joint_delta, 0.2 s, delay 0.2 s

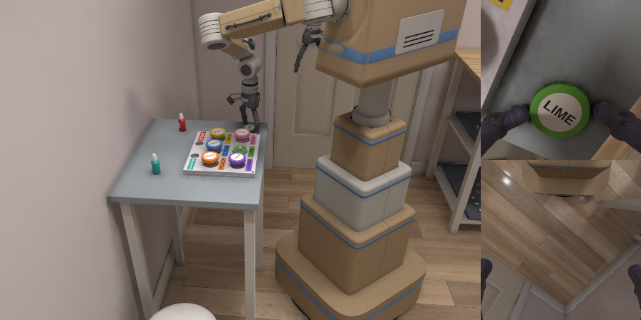R joints 89 -7 -96 76 -84 1 83, 360 -22 938, -2 0 -100, 0 100 0, 126, tips 0 -74 146, 0 74 147. L joints 69 48 -107 107 -61 -23 -42, 291 315 790, 1 0 -100, 99 -13 1, 58, tips 0 38 140, 0 -37 139. Torso joints 564. Base. Camera -885 1088 1559, 71 -44 -54, -54 -84 -2

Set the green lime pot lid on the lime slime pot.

R500499500499500500500500i500500500 L495500499495508498494503t500501498i500498499 B500500500
